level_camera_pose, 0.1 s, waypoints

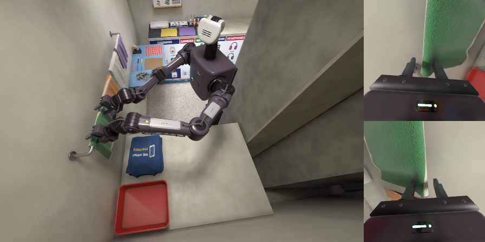R -485 623 457, -88 47 -10, -47 -88 -5, 46. L -463 620 274, -87 48 -10, 47 88 5, 46. Base. Camera 1212, -1 85 52, 100 2 0
R379656364412547490453412495046 L384655319413548490547588505046 B500500500

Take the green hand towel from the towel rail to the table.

R378656364412546489454411494046 L384654318412547490547588505046
